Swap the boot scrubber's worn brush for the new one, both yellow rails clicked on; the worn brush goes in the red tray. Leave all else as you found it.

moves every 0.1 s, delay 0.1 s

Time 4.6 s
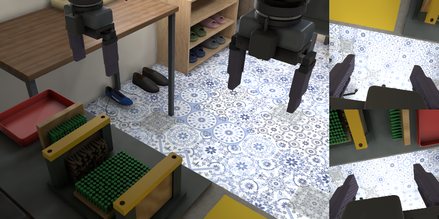C537 R463597417500600500422500563094e474494483 L541584368500600500422500563094e599481330

hold
B501496500
B503487500
B507474500
B510462500
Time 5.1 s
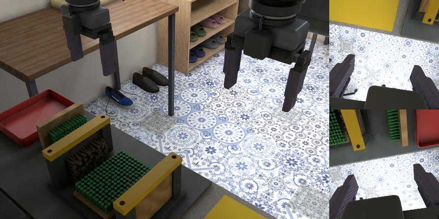C537 R460597418500600500422500563094e472494484 L538584369500600500422500563094e596481331

B512453500
B514446500
B515441500
B516440500
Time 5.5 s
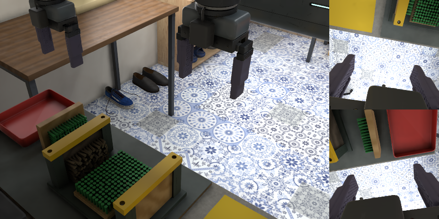C537 R439597428500600500422500563094e453494492 L517584378500600500422500563094e578481339

B515443500
B513449500
B511456500
B509466500
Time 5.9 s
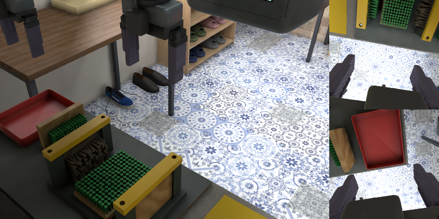C537 R415597439500600500422500563094e429494503 L493584389500600500422500563094e554481350

B506477500
B503490500
hold
hold
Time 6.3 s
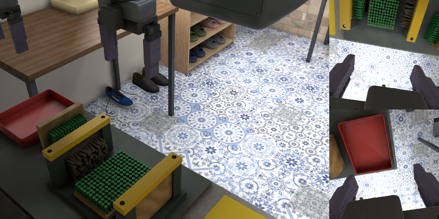C537 R407597442500600500422500563094e419494508 L485584393500600500422500563094e543481355

hold
hold
hold
hold
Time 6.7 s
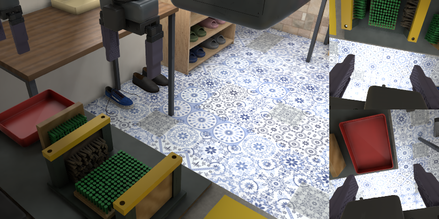C537 R408597442500600500422500563094e419494508 L486584392500600500422500563094e544481355

R506506494500500500460 L491510501500500500460
R512513488500500500460 L480521503500500500460
R517519482500500500460 L472530504500500500460
R522523477 L467535505
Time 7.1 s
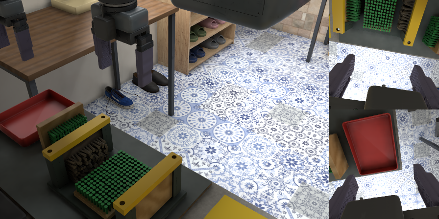C537 R411601438500600500422500563094e418494504 L480590393500600500422500563094e538484356

R523525476 L465537505500500501460
R522524477499500500463 L466536505
R518518482e492510474 L473529504
R513512488e492513486 L481520503
